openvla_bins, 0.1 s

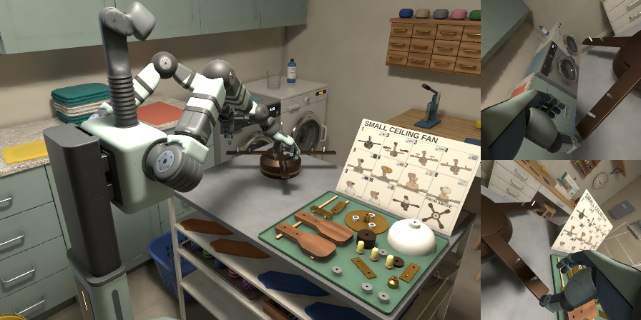R 166 -8 1345, 2 91 42, 100 -1 -3, 51, tips 13 7 105, 20 71 105, 5 71 105, -8 34 56. L -43 -89 1541, 2 91 41, -2 41 -91, 52, tips 12 -7 104, 18 -72 106, 4 -71 105, -10 -72 102. Base. Camera 712, -1 -91 -42

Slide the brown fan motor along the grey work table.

129 135 130 128 128 128 163 128 128 128 128 128 128 128 128 128 128 128 128 130 136 131 128 128 128 164 128 128 128 128 128 128 128 128 128 128 128 128 128 128 128
